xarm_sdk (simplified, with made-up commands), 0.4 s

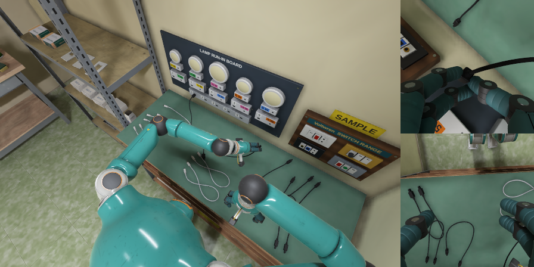R 284 -178 283, 0 1 -100, 0 100 1, 80, tips 0 -49 146, 12 47 146, -12 47 146. L 599 -74 163, 69 -40 -61, -16 73 -66, 0, tips 0 9 144, 12 -13 146, -12 1 143. Base. Camera 96 -203 1024, 40 38 -83, 61 -79 -7
right.set_servo_cartesian([283.9, -178.2, 282.5, 179.7, -0.1, -180.0])
right.set_gripper_position(537)
right.move_thumb(0.0, -49.3, 145.8)
right.move_index(11.5, 47.5, 146.4)
right.move_middle(-11.5, 47.5, 146.4)
left.set_servo_cartesian([598.8, -74.3, 162.5, -132.7, 26.2, -142.1])
left.set_gripper_position(0)
left.move_thumb(0.0, 9.4, 143.9)
left.move_index(11.5, -13.0, 146.3)
left.move_middle(-11.5, 1.2, 143.3)
base.move(0.0, 0.0, 0.0)

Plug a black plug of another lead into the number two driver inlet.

right.set_servo_cartesian([284.0, -178.2, 282.3, 179.7, -0.1, -180.0])
right.set_gripper_position(539)
right.move_thumb(0.0, -49.4, 145.8)
right.move_index(11.5, 48.2, 146.4)
right.move_middle(-11.5, 48.2, 146.4)
left.set_servo_cartesian([576.4, -155.0, 206.5, -125.5, 21.7, -148.1])
left.move_thumb(0.0, -0.3, 139.5)
left.move_index(11.5, 2.0, 140.3)
left.move_middle(-11.5, 4.9, 141.4)
base.move(0.0, -0.1, 0.0)
